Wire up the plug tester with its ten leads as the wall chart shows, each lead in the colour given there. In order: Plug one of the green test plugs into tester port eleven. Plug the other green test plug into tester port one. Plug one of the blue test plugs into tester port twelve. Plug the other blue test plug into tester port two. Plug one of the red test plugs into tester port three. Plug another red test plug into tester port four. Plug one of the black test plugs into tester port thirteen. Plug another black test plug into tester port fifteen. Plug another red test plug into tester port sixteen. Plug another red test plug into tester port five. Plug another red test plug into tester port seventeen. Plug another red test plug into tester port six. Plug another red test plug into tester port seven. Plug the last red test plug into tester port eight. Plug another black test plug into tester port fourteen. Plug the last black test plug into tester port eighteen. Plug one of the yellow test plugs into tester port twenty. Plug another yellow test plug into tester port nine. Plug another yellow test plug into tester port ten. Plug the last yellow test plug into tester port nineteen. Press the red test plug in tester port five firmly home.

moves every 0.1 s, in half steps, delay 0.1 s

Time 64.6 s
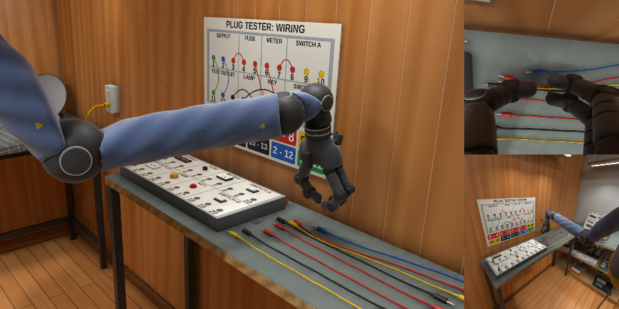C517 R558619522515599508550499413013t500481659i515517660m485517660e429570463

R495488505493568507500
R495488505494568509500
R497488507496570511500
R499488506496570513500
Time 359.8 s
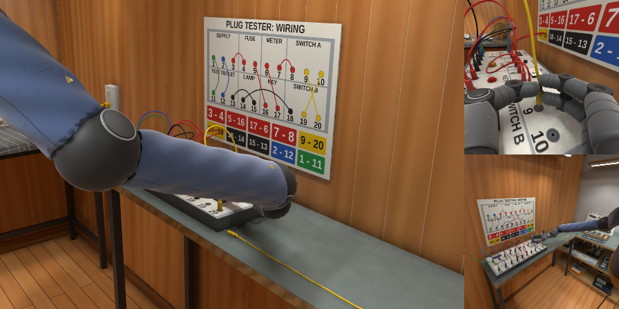C517 R511620563476515596597500524000t500486659i515506660m485511660e453553414

hold
Ri500497499
Rt500505497i500497498m500496499
Ri500496498
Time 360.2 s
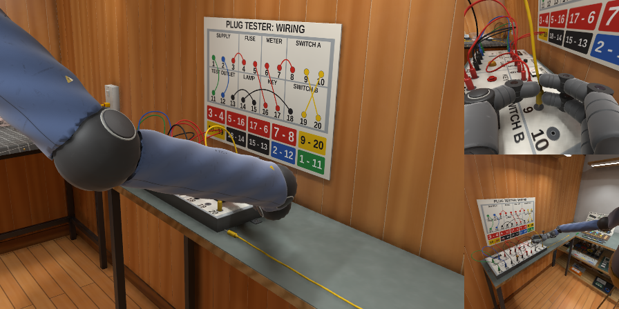C517 R511621563476515596597500524000t500486659i515506660m485511660e453553414

Rt500506496m500495498
Rt500507496i500495498
R496500501i500495497
R496502501t500510494i500493496m500492496
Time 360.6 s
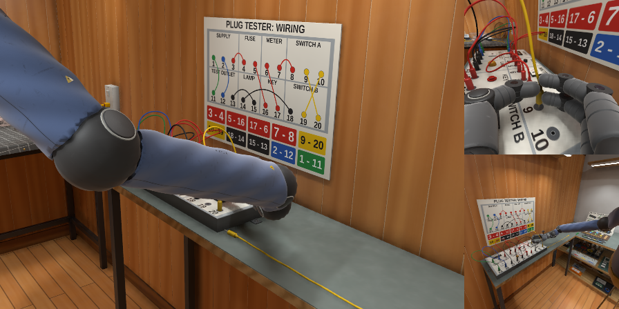C517 R511621563476515596597500524000t500486659i515504660m485511660e453553414

R496506501t500512493i500492495m500491496
R498510500m500490495
R498512500t500512492
R498510500
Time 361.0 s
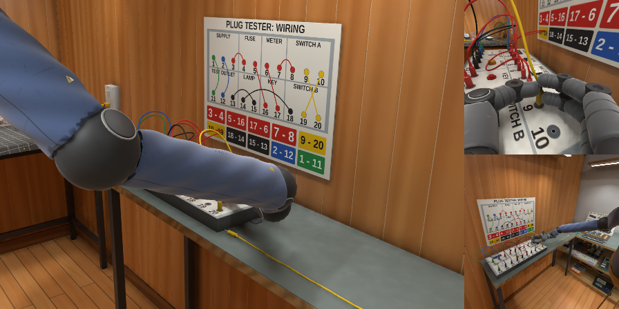C517 R511622563476515596597500524000t500486660i515503660m485511660e453553415

R496512499t500513492
R496516501
R496518501
R496516501
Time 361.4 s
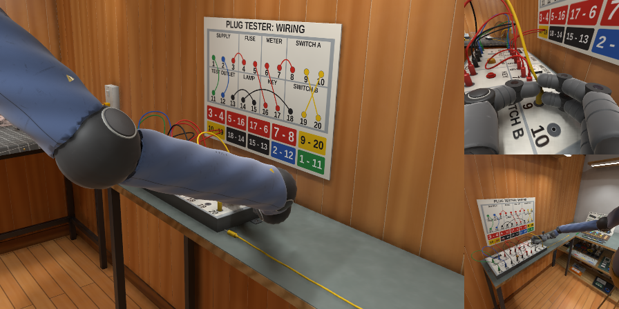C517 R511624563476515596597500524000t500486660i515503660m485511660e453553417

hold
R498508500
R498500500
R498496498
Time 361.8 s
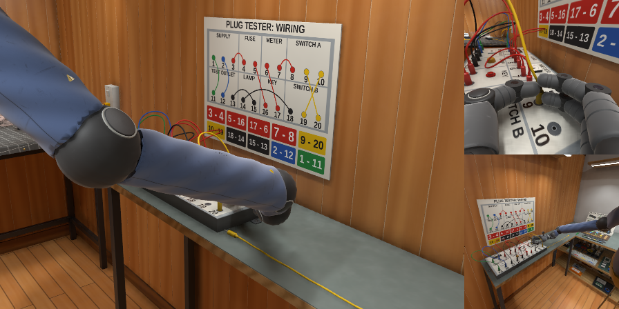C517 R511624563476516596597500524000t500486660i515503660m485511660e453553417

hold
hold
R496496501
hold
Rt500511493i500494496m500491496
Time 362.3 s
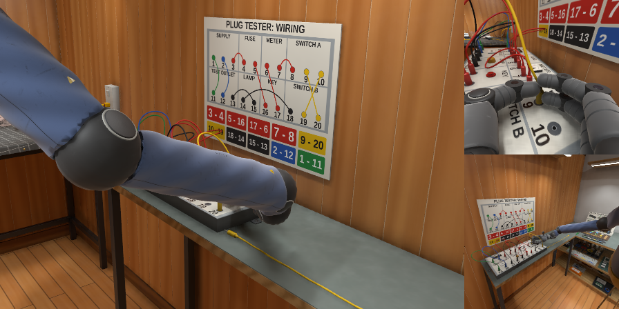C517 R511624563476516596597500524000t500486660i515503660m485511660e453553416

Rt500508495i500496498m500493498
Rt500507496i500497498m500494498
hold
Rt500506496i500499498m500496498
Rt500501497i500505499m500500499
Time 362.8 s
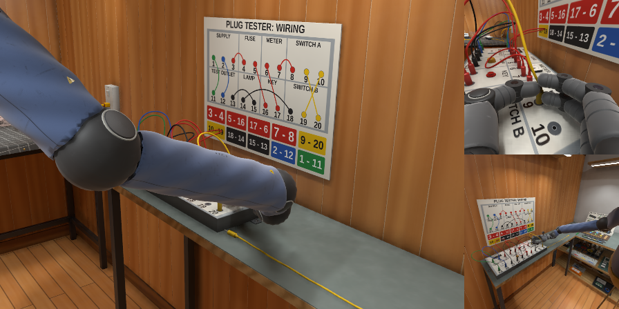C517 R511623563476516596597500524000t500486660i515504660m485511660e453553416

Rt500497499i500511500m500505500
Rt500496499i500512500m500506500
R498498500t500496500i500509501
hold
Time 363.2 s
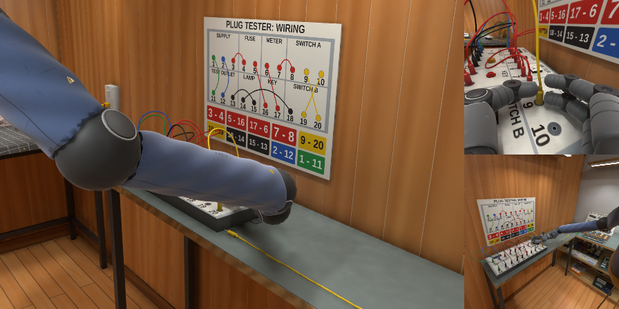C517 R511623563476516596597500524011t500482659i515516660m485516660e453553416

hold
hold
R498496498
hold
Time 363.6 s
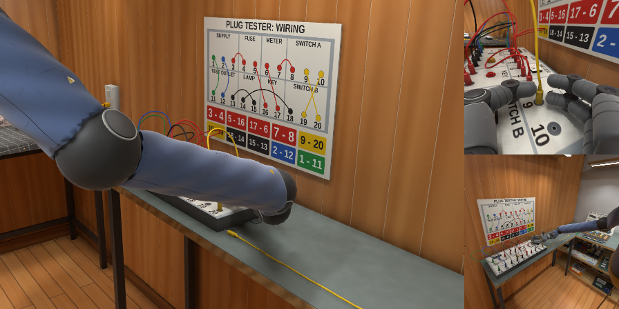C517 R511623563476515596597500524013t500481659i515517660m485517660e453553416

R499492494
R500488488
R502482479
R503478475
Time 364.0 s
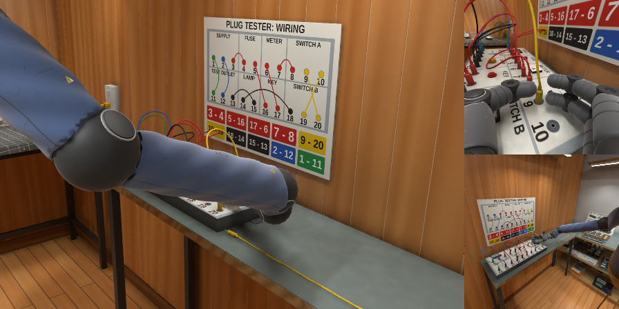C517 R512622561476516596597500524013t500481659i515517660m485517660e453553413

R496468462
R485456448
R482456440499508504500e476500409
R480462449498522513500e450518402
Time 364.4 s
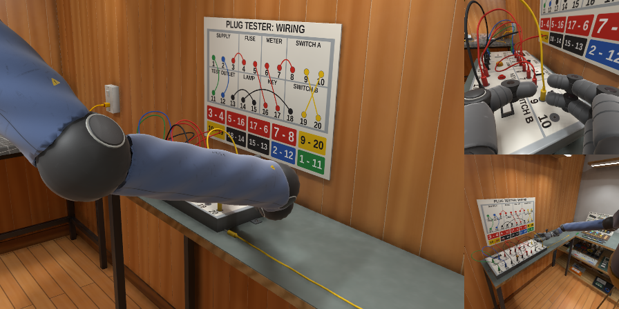C517 R510614551479516596598501521013t500481659i515517660m485517660e450552398

R480470463498532519500
R485476475496538521500
R489480484494542522500
R489482486495548524500
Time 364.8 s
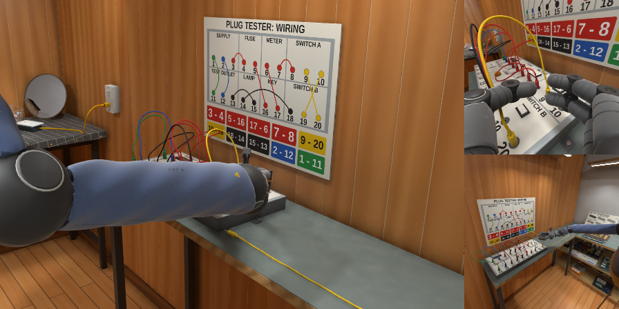C517 R508610544501519598599516496013t500481659i515517660m485517660e434561381

R489480484497552523500
R486480482497554523500e403548466
R489480484495554524500
R489480486492554522500
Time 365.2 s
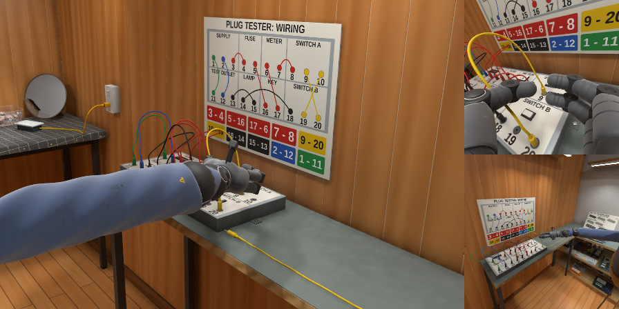C517 R507606540533526591586531460013t500481659i515517660m485517660e414570374

R489480486492554522500
R489482486490552522500
R491486486488552523500e442542538
R493488483486552523500e453540550
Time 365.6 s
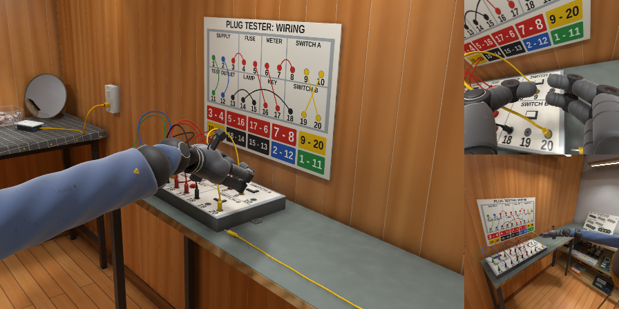C517 R506603536557540572560539430014t500481659i515517660m485517660e400579378

R491490484484550524500e462540563
R493494483483548526500e474536575
R493498485484548530500e492528581
R493502487484546532500e519516582
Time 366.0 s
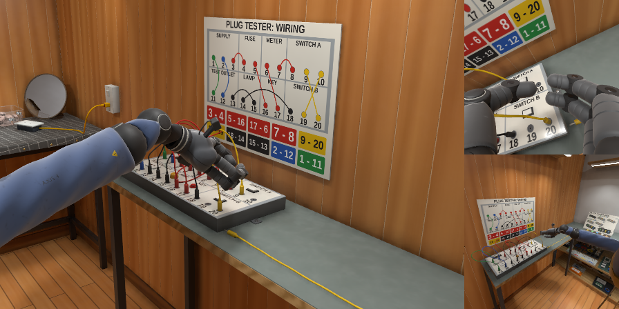C517 R505602531568558545525539411014t500481659i515517660m485517660e395586391

R494504489482544534500e546502576
R494508489483542538500e564494575
R498508488486542540500
R498508490486540542500
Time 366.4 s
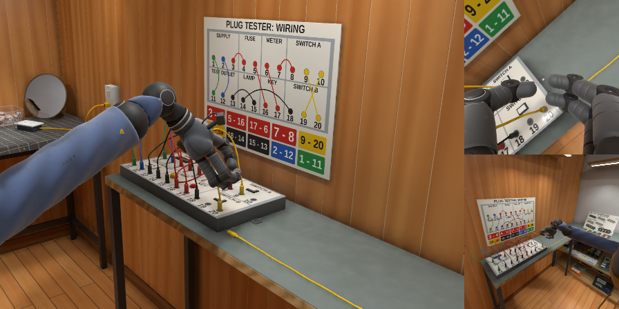C517 R505605527560578519488531406014t500481659i515517660m485517660e404586405

R498508492488538543500
R500508492491538545500
R500510492495538546500
R500510492497536547500
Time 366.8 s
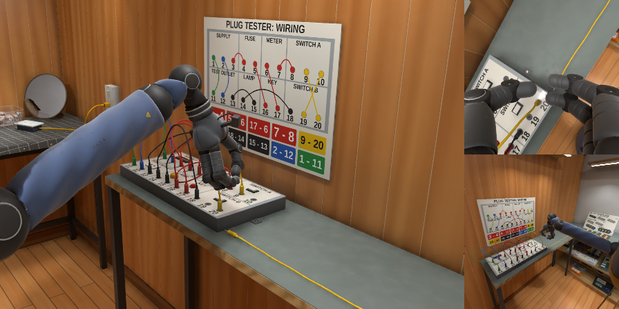C517 R504608523531595500452516414014t500481659i515517660m485517660e409586424

R498512490501536547500
R500512490503536546500
R502514491505534544500e504490589
R503512493504526532500e486496580
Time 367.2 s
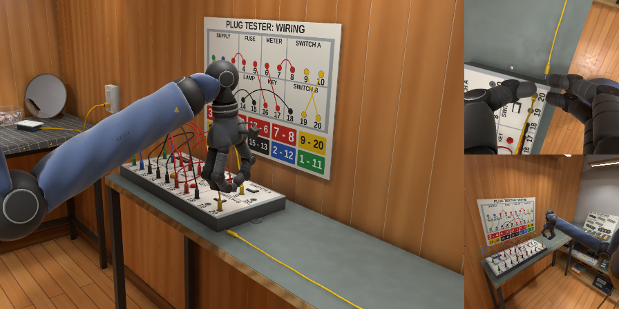C517 R504611521499600501430500429014t500481659i515517660m485517660e408585443

R499512494502516520500e466504574
R497514495500512512500e453506581
R497520495502510510500e451502583
R495530497
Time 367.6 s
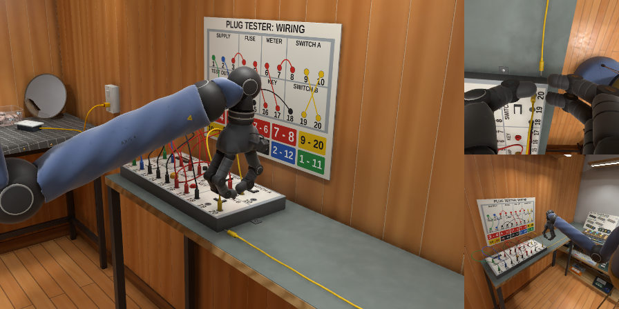C517 R504614519490599503425494435014t500481659i515517660m485517660e399586459

R496534499
R498522498
hold
R498496502500500500500
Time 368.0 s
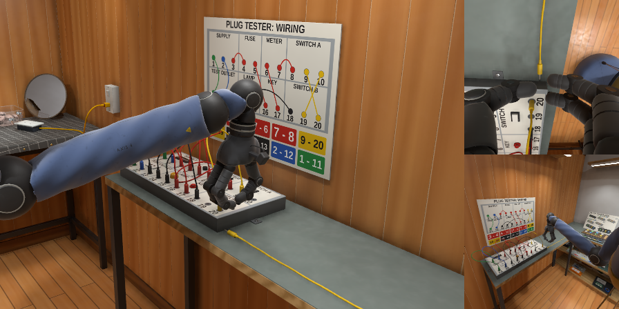C517 R503619519490599503424494435014t500481659i515517660m485517660e397587460

R496496503
R496498503e509498494
R500512498e510500488
R504528491502498502500e508500490
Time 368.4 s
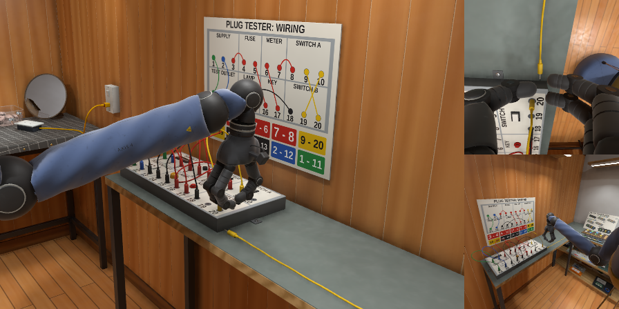C517 R503620519489599503424494435014t500481659i515517660m485517660e398587458

R509548486505496503500e500498502
R511560485505496503500e496498511
R508562488503496504500
R504554491
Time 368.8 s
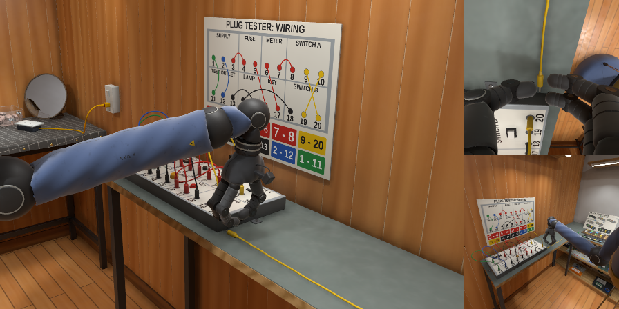C517 R506634516485599505427493432014t500481659i515517660m485517660e397587459

R501540496
R498528498
R496512501502500500500
hold
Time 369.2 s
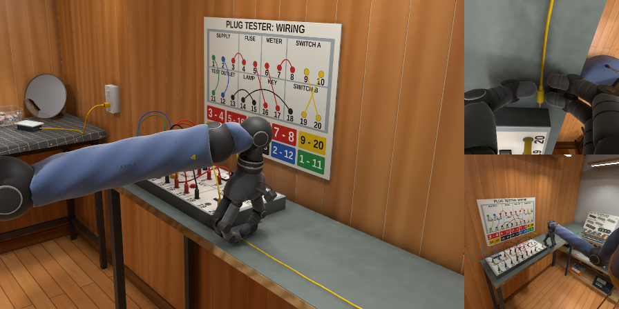C517 R506639516485599506427493432014t500481659i515517660m485517660e396587460

R498496500
hold
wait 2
R498498500
R498500500
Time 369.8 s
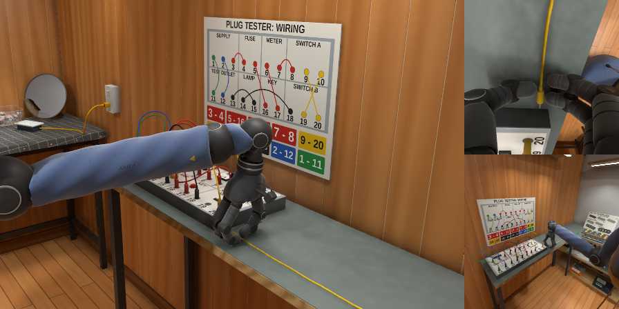C517 R506639516485599506427493432014t500481659i515517660m485517660e396587460

R498500500
hold
hold
R498500500
R498502500
Ri500500501
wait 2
Rt500505500i500496501m500495500
hold
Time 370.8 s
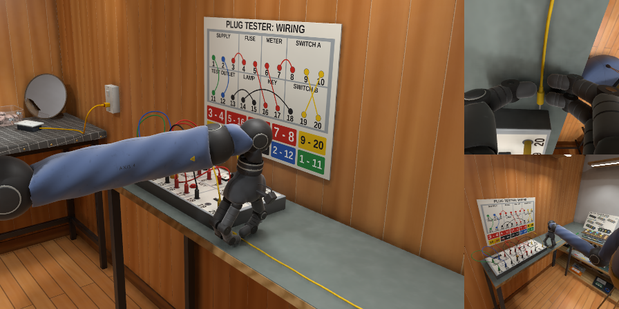C517 R506640516485599506427493432013t500481659i515517659m485517660e396587460

Ri500496501m500495500
Rt500504500i500496501m500495500
Rt500499500i500496501m500500499
Ri500496501m500501500
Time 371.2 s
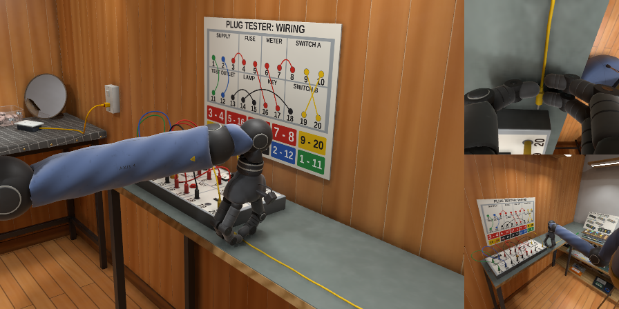C517 R506640516486599506427493432004t500486659i515512659m485512661e396587460

Ri500496501
Ri500496501
Ri500496501
Ri500496501
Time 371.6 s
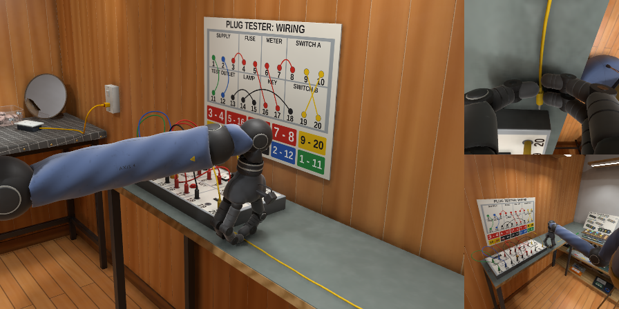C517 R506640515486599506427493432003t500484658i515507659m485513660e396587460

Ri500496501
Rt500502499i500501500m500498499
Rt500504498i500500499m500497498
hold
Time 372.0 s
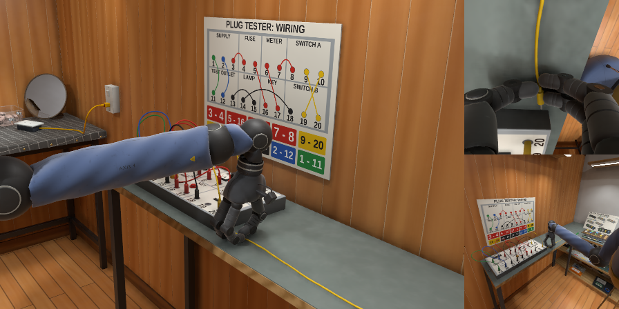C517 R506640516486599506427493432002t500485658i515505659m485513660e396587460

Ri500499500m500497499
hold
R496494501
R496486501
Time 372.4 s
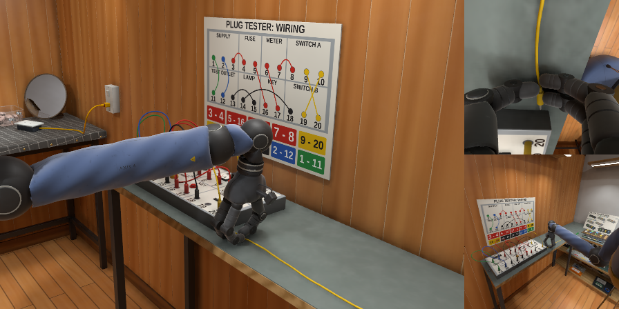C517 R506640516485599506427493432001t500485658i515506659m485512660e396587460

R496472501
R498458500t500502499i500499500
R498452502m500498499
R498456502
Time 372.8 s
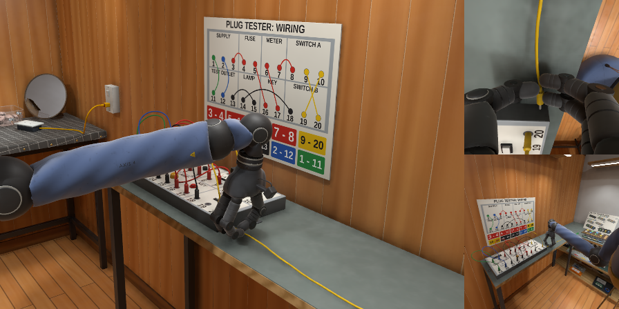C517 R506634516486599506427494432001t500485658i515506659m485512660e397587459

R498468500i500499500
hold
hold
hold
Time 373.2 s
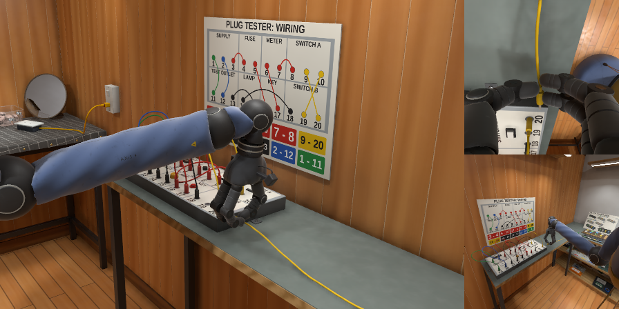C517 R506629516485599506427494432001t500485658i515506660m485512660e398586459

hold
R493476507t500503499
R490454512498496498500
R489446515492480489500i500498499e513498485
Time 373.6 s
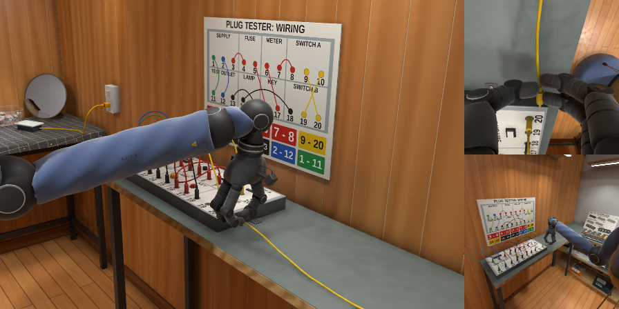C517 R506626516486599506427494432001t500485659i515506660m485512660e398586459

R490454512486462480500t500504498m500497499e515502464
R494458511483450475500e520504449
R500460512482446471500t500505497i500497498m500496498e523502442
R504464511485446468500i500496498
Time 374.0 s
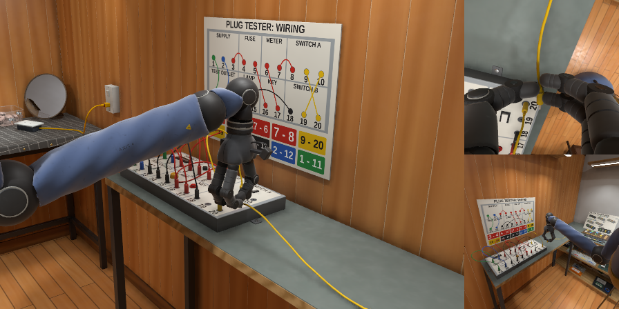C517 R505617519501600493448495415001t500486659i515506660m485512660e402587448

R508466509489446467500t500506497m500495498
R509470506495446466500i500496498
R511472506497446466500m500494498
R513474504501446465500t500507497
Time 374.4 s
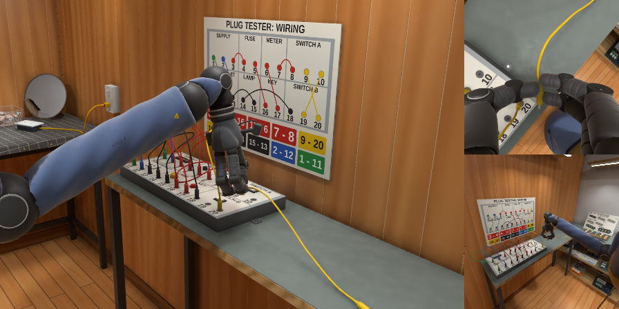C517 R508611520528595491484496401000t500486659i515505660m485512660e405587432

R516474499503446467500t500507496i500496498
R516478497507446466500
R518478496512448467500
R520482490514450469500e458506423
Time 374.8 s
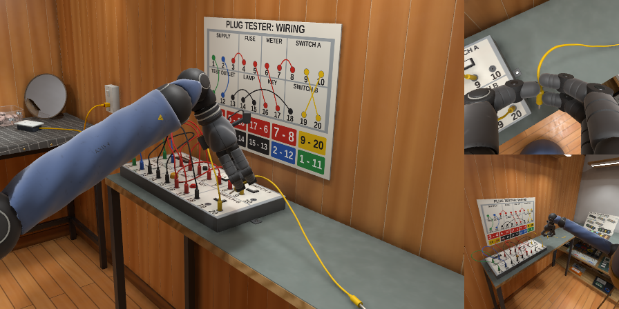C517 R512606520551586509521497402000t500486659i515505660m485511660e403587413

R522484487516450468500e453506428
R524486487518450470500e454504434
R522488489521450473500e465500440
R514488499523450475500
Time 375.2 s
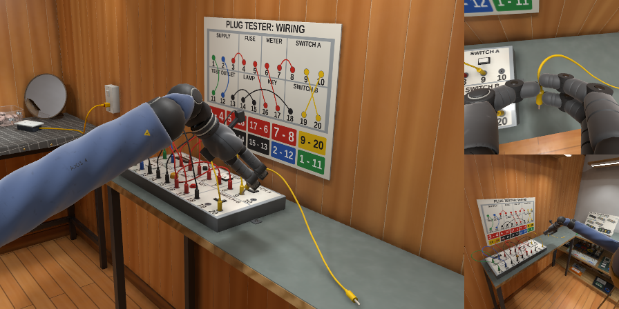C517 R518603519559570541558499418000t500486659i515505660m485511660e395587399

R504492511526452476500
R500498518529452480500
R498506521529452482500
R499514516529452484500
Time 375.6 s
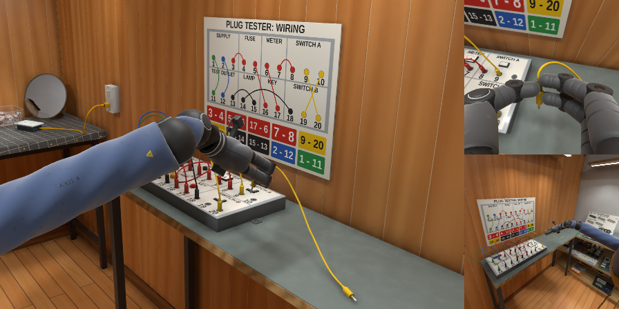C517 R518603523550554568580501440000t500486659i515505660m485511660e396585390

R501522514530452486500
R504526509533454489500
R504528509533454493500
R506530511532454496500
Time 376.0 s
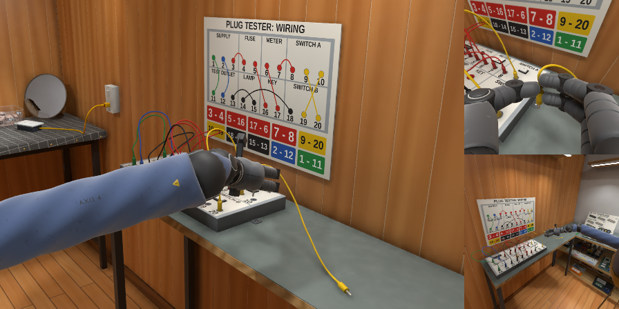C517 R518608527528533590595503469000t500486659i515505660m485511660e405581388

R508530519530458496500
R507530545522470500500
R504528573513482502500
R500518592506490501500
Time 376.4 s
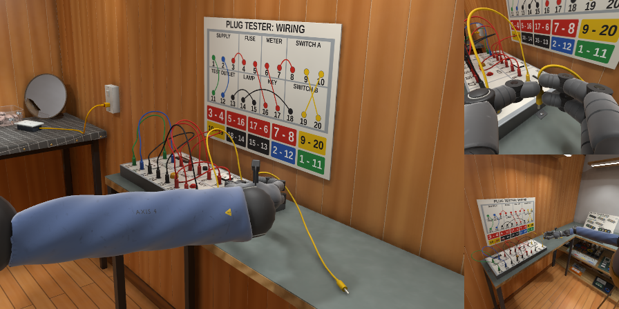C517 R519615536503514599600505497000t500486659i515505660m485511660e421576400

R500510590
R499502574498500498500
R498500549
R499496525
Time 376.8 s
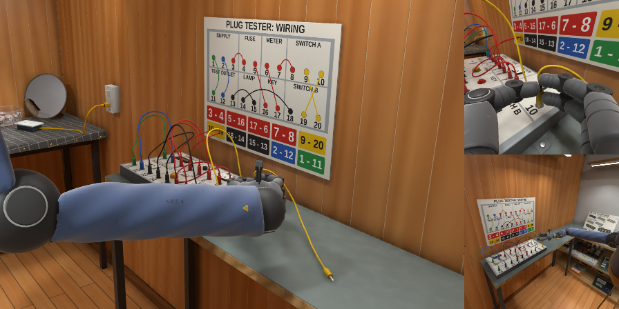C517 R519617551501514599600505499000t500486659i515505660m485511660e426575412

Rt500505496i500497498m500495498
Rt500504498i500498499m500497499
hold
hold
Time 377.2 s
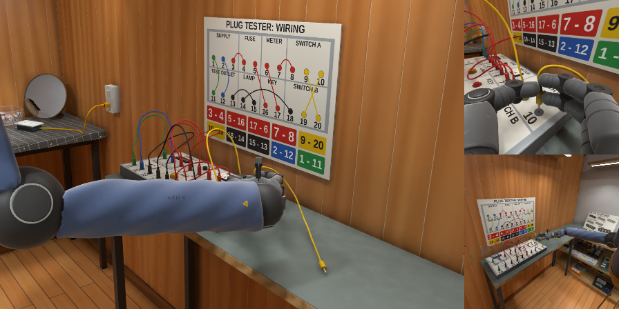C517 R519617553501514599600505498000t500486660i515505660m485511660e426575413

R496500501500500498500
R496500501499500496500
R494500499499500494500
R494500499499500494500
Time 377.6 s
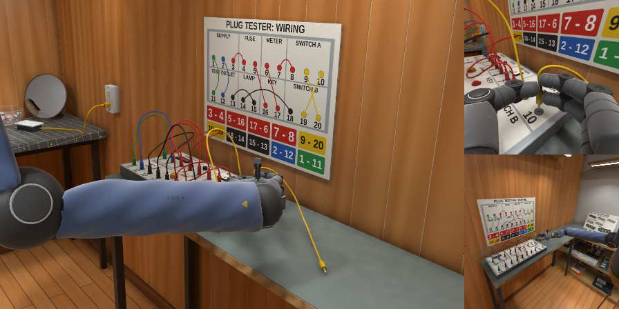C517 R519617553501515599600502498000t500486660i515505660m485511660e426575412

R494502499499500494500
R496502499497500495500
R496502501
R497504505
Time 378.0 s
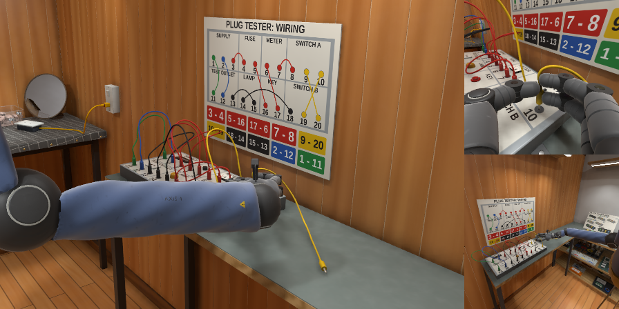C517 R518618553502516599600499498000t500486660i515505660m485511660e425576411

R498504509
R499504506
R499504504
R496504501
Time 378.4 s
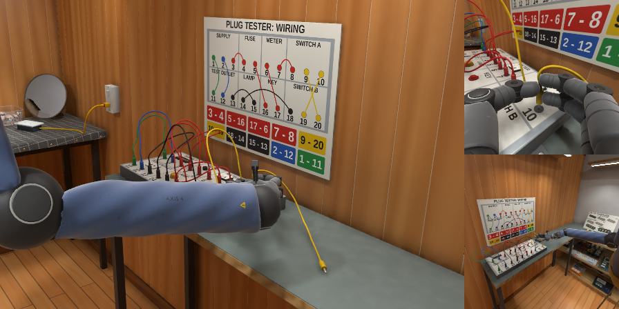C517 R518620554502516599600499498000t500486660i515505660m485511660e426575413

R496504501
R498504500
R498502500
Rt500505497i500497498m500496499
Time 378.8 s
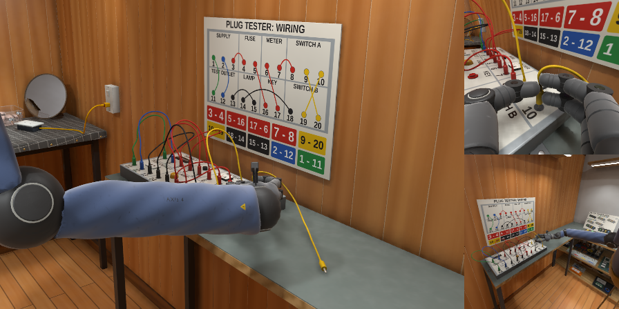C517 R518621554502516599600499498000t500486660i515505661m485511660e426575413

Rt500506496m500496498
Ri500496497m500495498
Rt500508495i500494496m500494497
R496504501t500511493i500492495m500491496
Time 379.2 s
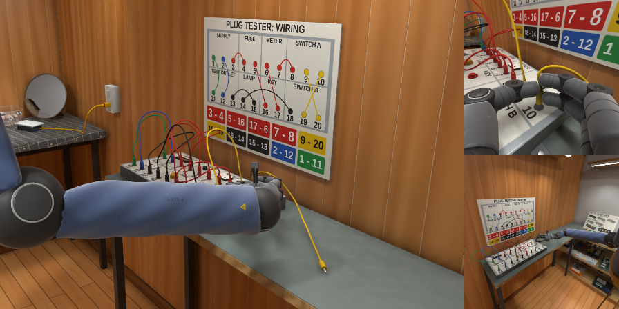C517 R518621554502516599600499498000t500486659i515505660m485511660e426575413

R496508501t500512492i500492495
R496512501m500490495
R496510501
R496512501
